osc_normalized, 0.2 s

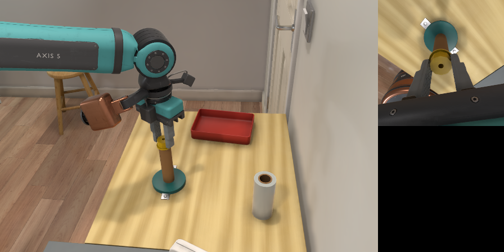R 812 93 145, 0 0 -100, 61 -79 0, 31. Camera 768 -575 669, 13 79 -59, 98 -20 -6

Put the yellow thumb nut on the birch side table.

[-0.005, 0.002, 0.002, -0.010, 0.001, 0.380, 0.65]
